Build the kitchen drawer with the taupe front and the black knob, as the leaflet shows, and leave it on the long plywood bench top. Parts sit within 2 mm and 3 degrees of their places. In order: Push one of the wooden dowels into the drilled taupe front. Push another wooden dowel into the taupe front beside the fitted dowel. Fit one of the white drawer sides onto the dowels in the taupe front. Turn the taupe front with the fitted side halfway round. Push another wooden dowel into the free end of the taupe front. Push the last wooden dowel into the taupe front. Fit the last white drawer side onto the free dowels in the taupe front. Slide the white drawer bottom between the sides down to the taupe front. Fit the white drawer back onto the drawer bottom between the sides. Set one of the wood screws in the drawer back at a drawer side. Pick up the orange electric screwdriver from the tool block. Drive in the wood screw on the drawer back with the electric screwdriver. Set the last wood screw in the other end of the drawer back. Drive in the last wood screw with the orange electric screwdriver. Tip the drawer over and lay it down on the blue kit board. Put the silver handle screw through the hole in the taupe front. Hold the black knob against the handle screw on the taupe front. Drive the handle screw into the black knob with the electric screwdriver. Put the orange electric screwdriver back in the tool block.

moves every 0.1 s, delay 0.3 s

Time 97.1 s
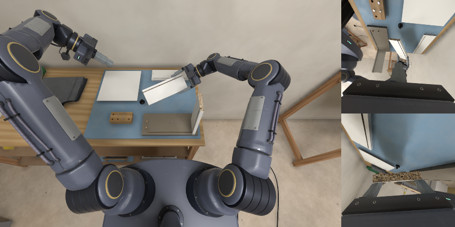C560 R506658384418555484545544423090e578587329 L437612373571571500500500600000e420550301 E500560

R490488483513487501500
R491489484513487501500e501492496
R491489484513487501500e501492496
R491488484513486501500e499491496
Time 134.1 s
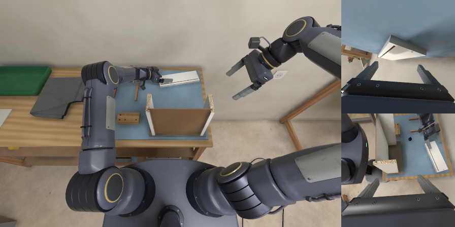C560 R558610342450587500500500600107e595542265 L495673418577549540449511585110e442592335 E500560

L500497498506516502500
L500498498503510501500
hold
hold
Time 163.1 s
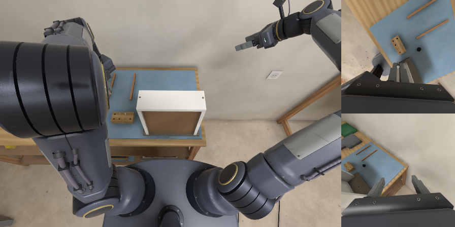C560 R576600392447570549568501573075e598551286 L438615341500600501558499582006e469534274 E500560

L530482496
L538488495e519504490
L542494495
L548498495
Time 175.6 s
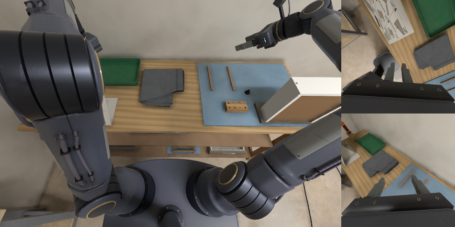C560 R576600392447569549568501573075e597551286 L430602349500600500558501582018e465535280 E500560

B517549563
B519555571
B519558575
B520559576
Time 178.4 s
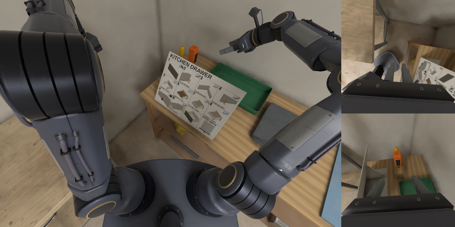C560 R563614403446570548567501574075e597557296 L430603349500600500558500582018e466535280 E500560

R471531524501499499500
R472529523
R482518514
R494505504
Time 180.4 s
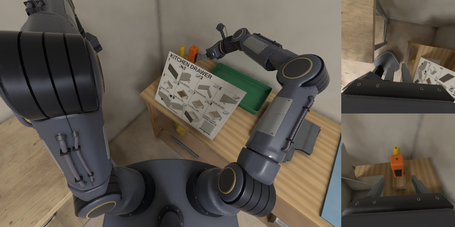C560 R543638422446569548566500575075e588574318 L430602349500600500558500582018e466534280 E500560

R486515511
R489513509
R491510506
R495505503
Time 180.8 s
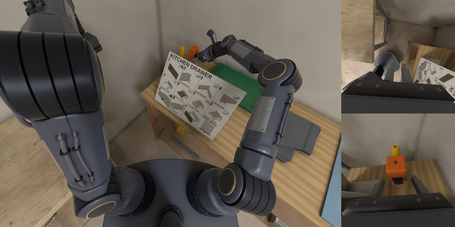C560 R535648429445568548566501575075e583584326 L430603349500600500558500582018e466534279 E500560

hold
hold
R499499498500500500460
R499499499500500500460
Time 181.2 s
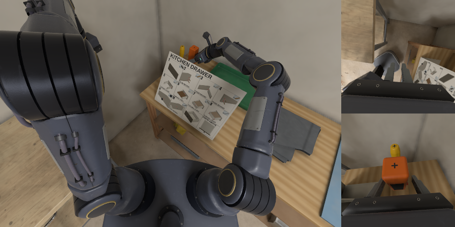C560 R532652432445568548566501575075e579589329 L430603349500600500558500582018e466534279 E500560

R500499499500500500460
hold
R500499498500500500460
R499499498500500500460
R500499499500500500490
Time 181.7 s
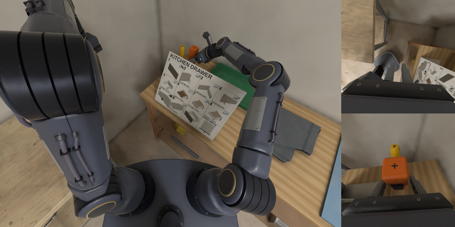C560 R532652431445568548566501575058e579589329 L430603349500600500558500582018e466534279 E500560

R500499499500500500490
R500499499500500500490
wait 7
R500492499
R500484499
R499478499
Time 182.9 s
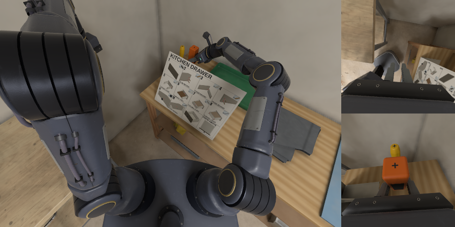C560 R532652431445568548566501575042e579589329 L430603349500600500558500582018e466534279 E500560

R499477498
R500468498
R501458498
R503455493
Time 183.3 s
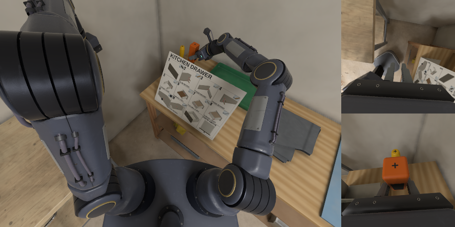C560 R532646431445569548566501575042e578586329 L430603349500600500558500582018e466534279 E500560

R506457485
R512462473500502500500
R517465464
R519467460500502500500
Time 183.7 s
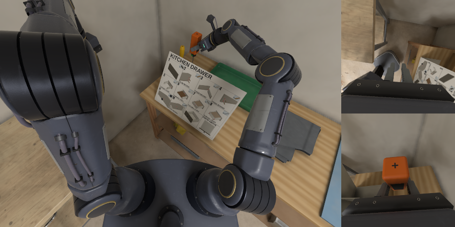C560 R533630430445569548566501575042e578578325 L430603349500600500558500582018e466534279 E500560

R519467459500502500500
R519467459500503500500
R519467459500503500500
R518467460500502500500
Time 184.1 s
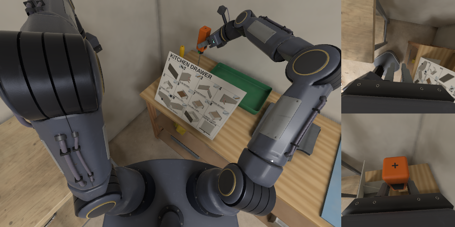C560 R540616415447569550569501573042e585563312 L430603349500600500558500582018e466534279 E500560

R518468461500502500500
R519467460500502500500
R518467460500502500500
R519466459500502500500
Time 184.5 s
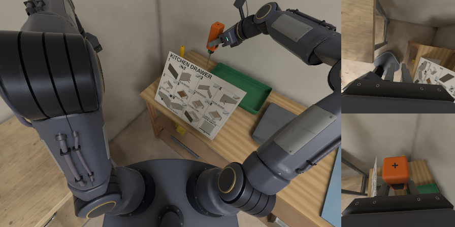C560 R548602398449569552572500570042e589550294 L430603349500600500558501582018e466535280 E500560

R518467460499502500500
R519467460499502500500
R518467461500502500500
R518467461500502500500
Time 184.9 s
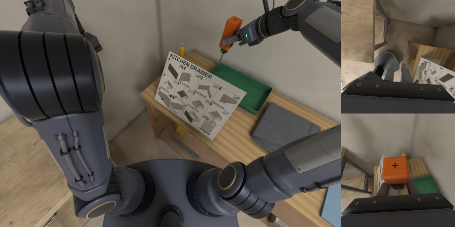C560 R557589382451569554574500567042e588541274 L430603349500600500558501582018e466535280 E500560

R518469462500502499500
R511481477
R503492492
hold
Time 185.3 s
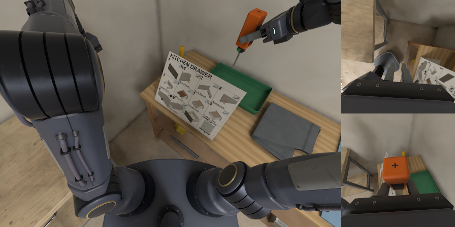C560 R565575365453569555576500565042e582535257 L430603349500600500558500582018e466535280 E500560

hold
R500498498
B498495494
B494487483
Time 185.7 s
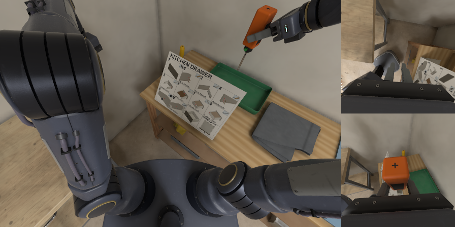C560 R567572362454570555577500564042e579534252 L430603349500600500558501582018e466535280 E500560

B490478470
R504498497501500501500 B486469457
B482462448
B478455438
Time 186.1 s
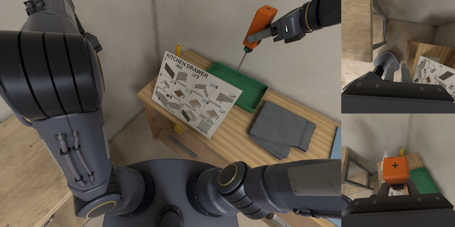C561 R567572361454570555577500564042e579533253 L430603349500600500558500582018e465535280 E500560

B475451431
B474448426
B472445422
B472445422
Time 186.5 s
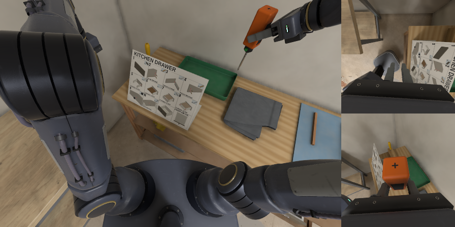C560 R567572361454569555577500564042e576533254 L430603349500600500558500582018e462534280 E500560

B472446423
B473448426
B477453434
B480458441
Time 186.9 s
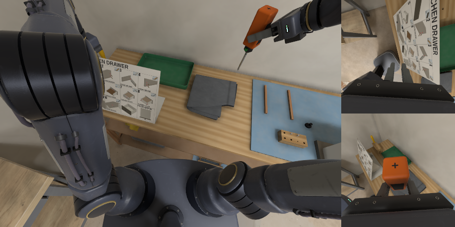C560 R567572361454569555577500564042e575533255 L430603349500600500558501582018e461535280 E500560

B483464449
B486471459
B490479471
B495488484
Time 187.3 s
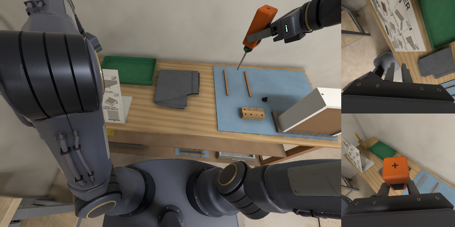C560 R566572361453569555577500564042e576533254 L429603349500600500558501582018e462535280 E500560

B499495495
B501495500
B502488501
R503499498 B502480500
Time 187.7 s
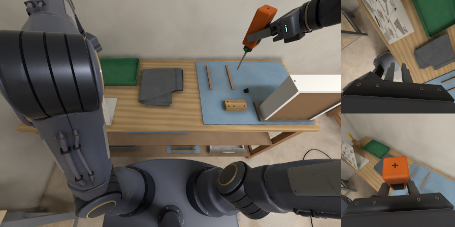C560 R566572362453569555577500564042e577534253 L429602349499600500558501582018e465535281 E500560

B503473500
B504467500
B505461501
B505455501
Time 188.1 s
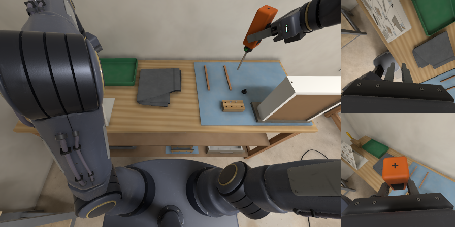C560 R567572362454569555577500564042e578533252 L430603349500600500558500582018e465535280 E500560

B505450501
B506446501
B507440501
B507437500
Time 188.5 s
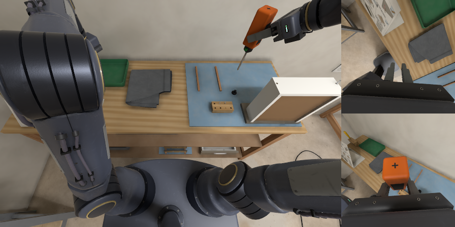C560 R567572362454569555577500564042e576534252 L430603349500600500558500582018e464535280 E500560

B507434500
B508432501
B508430501
B509427501
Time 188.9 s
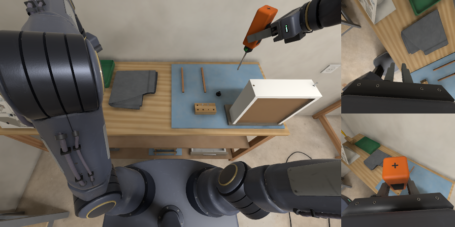C560 R567572362454569555577500564042e575533252 L430603349500600500558500582018e462535280 E500560

B509427501
B508428501
B508429501
B508429501
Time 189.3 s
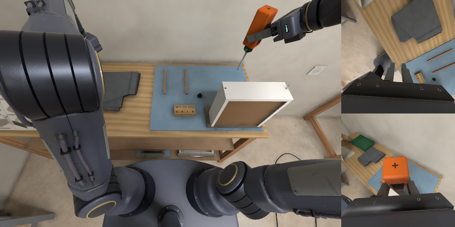C560 R567572362454569555577500564042e575533252 L430603349500600500558500582018e462535280 E500560

B508431500
B507435500
B507438501
B507442501
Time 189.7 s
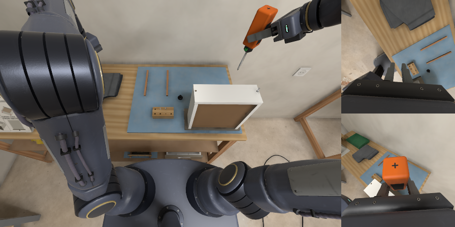C560 R567572361454569555577500564042e575533252 L430603349500600500558500582018e462535280 E500560

B507445501
B506451500
B505456500
B504462500
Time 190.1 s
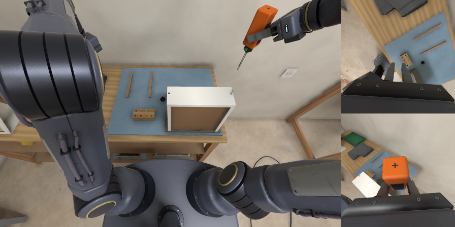C560 R567572361454569555577500564042e576533252 L430603349500600500558500582018e463535280 E500560

B503468501
B503475501
B502482500
B501489500
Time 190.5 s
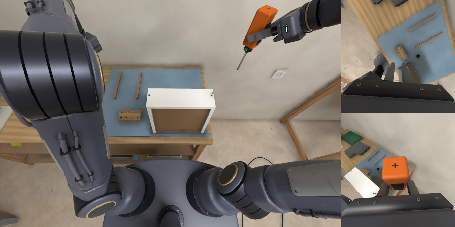C560 R566572361454569555577500564042e576533252 L430603349500600500558500582018e464535280 E500560

B500495500
hold
hold
hold
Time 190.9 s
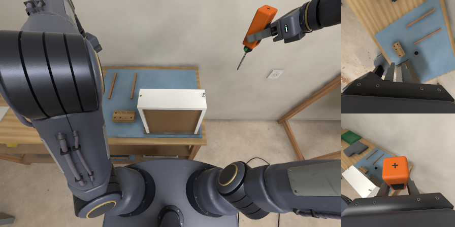C560 R566572361453569555577500564042e578533252 L429603349500600500558501582018e465535280 E500560

hold
R483499486 L500510499500500500503
R466500473 L499523500
R457499466 L499537499
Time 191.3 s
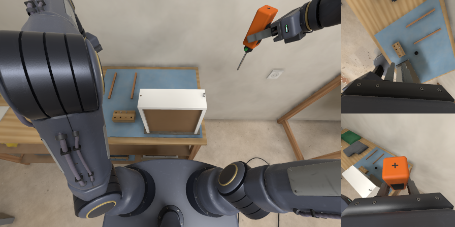C560 R567572362454569555577500564042e579533252 L430603349500600500558500582018e466535280 E500560

R458500467 L500546500
R460500469 L500550501
R462501469 L500550501e505511521
R465502471500500500500 L501551500e505512523
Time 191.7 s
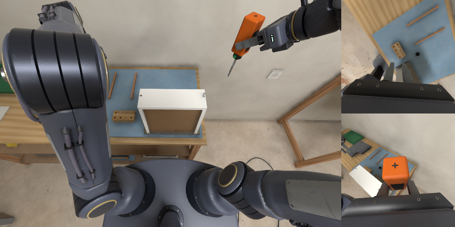C560 R553572351454569556577500564042e573532242 L430615349500600499558501582021e467536283 E500560

R473503477 L501549500e502513524
R483506486 L501550501e500515526
R494509495 L501551501e499517528
R500506499 L501550501e497518528
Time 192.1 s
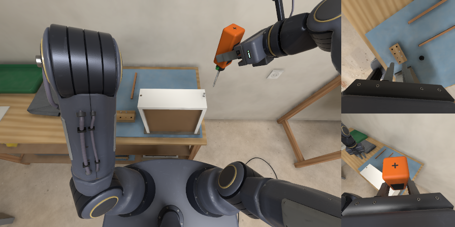C560 R538574339454569556577500564042e565534229 L431636350500600499558501582021e469540292 E500560

L501549501e496520528
L500539500e495518522
L500528499e496513516
L500515499e498507509
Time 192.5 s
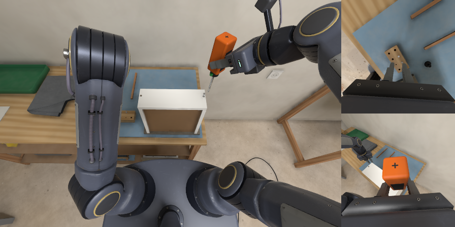C560 R535577337454569555577500564042e564534226 L431659351500600499558501582021e468548304 E500560

L500504499e499502503
hold
hold
hold
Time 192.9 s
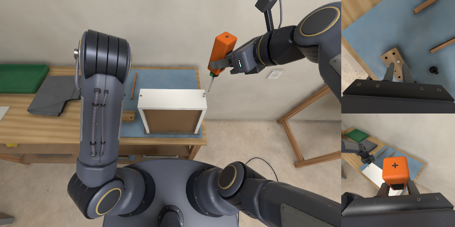C560 R535577337454569555577500564042e564535226 L431670351500600499558501582021e467553311 E500560

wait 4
R495500498 L500509500501501499500
R491501498 L500519501
R491502498 L499520500
R495503498500500501500 L500515499500500500479
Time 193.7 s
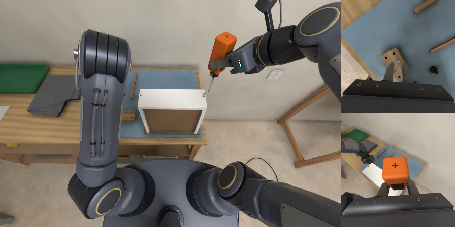C560 R535577337454569556577500564042e564535226 L431670351500600500558500582021e466553311 E500560

R498503497 L500508499
R500504497
R500504497
R501505498
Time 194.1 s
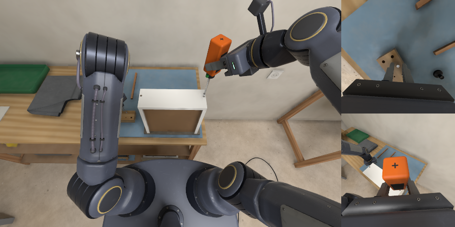C560 R532579337454569556577500564042e564535226 L431678351501600500558500581021e464557315 E500560

R501507497
R501508497
R500508497
hold
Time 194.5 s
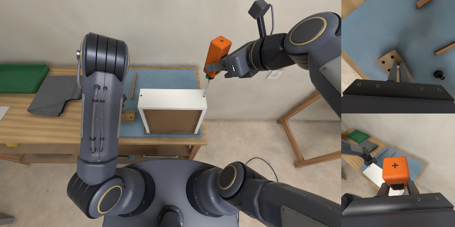C560 R532579337453568556577500564042e564535225 L431678352501600500558500581006e464558316 E500560

hold
hold
hold
hold
